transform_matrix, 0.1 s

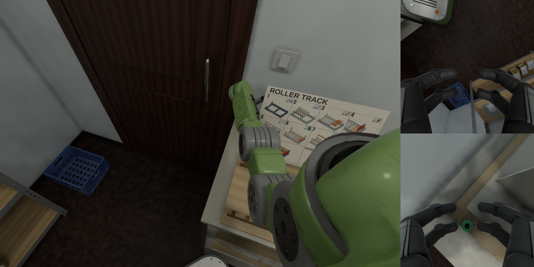R 570 -561 909, -2 -47 -88, -100 5 0, 32, tips 18 -24 131, 18 24 131, -18 24 130, -18 -24 130. L 382 503 1030, 0 0 -100, -23 97 0, 32, tips 19 24 131, 18 -23 131, -18 -24 131, -18 24 130. Base. Head -26 52. Camera 102 -33 1645, 55 -27 -79, -44 -90 0
right matrix: -0.046 -0.999 -0.021 0.570 -0.880 0.050 -0.472 -0.561 0.472 -0.003 -0.881 0.909; gripper: 0.032; thumb: 0.018 -0.024 0.131; index: 0.018 0.024 0.131; middle: -0.018 0.024 0.130; ring: -0.018 -0.024 0.130
left matrix: -0.974 -0.226 -0.002 0.382 -0.226 0.974 0.002 0.503 0.002 0.003 -1.000 1.030; gripper: 0.032; thumb: 0.019 0.024 0.131; index: 0.018 -0.023 0.131; middle: -0.018 -0.024 0.131; ring: -0.018 0.024 0.130
base: 0.000 0.000 0.000
head: -0.454 0.907

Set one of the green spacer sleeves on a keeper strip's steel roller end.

right matrix: -0.046 -0.999 -0.021 0.570 -0.880 0.050 -0.472 -0.561 0.472 -0.003 -0.882 0.909; gripper: 0.025; thumb: 0.018 -0.017 0.130; index: 0.018 0.019 0.131; middle: -0.018 0.019 0.130; ring: -0.018 -0.019 0.130
left matrix: -0.974 -0.226 -0.003 0.382 -0.226 0.974 0.002 0.503 0.002 0.002 -1.000 1.030; index: 0.018 -0.024 0.131; ring: -0.018 0.024 0.131
head: -0.451 0.906
